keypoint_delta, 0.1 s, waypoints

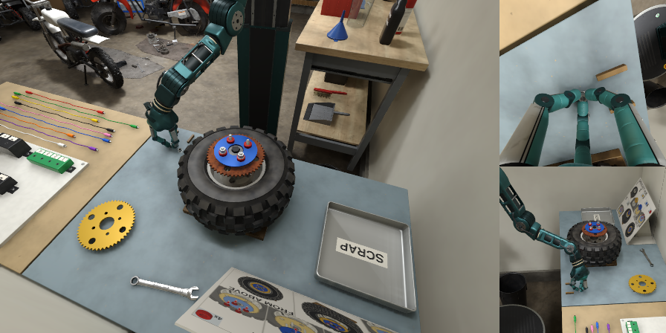R -285 600 608, 1 100 0, 96 0 28, 9, tips 0 -12 152, 11 7 152, -11 6 152. Base. Camera 615, 1 77 64, 100 -1 0

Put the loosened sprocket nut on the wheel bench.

R500502500508500502492500497t500501499i499499500m501499499
